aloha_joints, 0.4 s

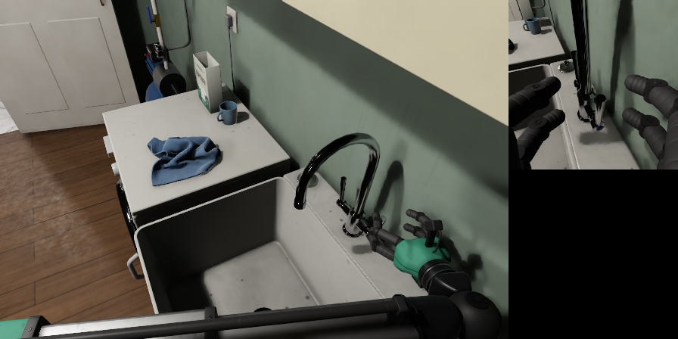R joints 111 216 252 72 -90 0, -67 -968 1041, 89 -33 -31, -35 -94 0, 59, tips 18 -38 147, 18 37 147, -18 37 147, -18 -37 147. Torso joints 787. Camera -335 -511 1617, 66 -32 -68, -44 -90 -1
[1.933, 0.216, 0.252, 1.256, -1.578, -0.005, 0.47, 0.018, -0.038, 0.147, 0.018, 0.037, 0.147, -0.018, 0.037, 0.147, -0.018, -0.037, 0.147, 0.787]

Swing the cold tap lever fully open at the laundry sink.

[1.934, 0.216, 0.252, 1.271, -1.579, -0.005, 0.47, 0.018, -0.037, 0.147, 0.018, 0.038, 0.147, -0.018, 0.038, 0.147, -0.018, -0.038, 0.147, 0.740]
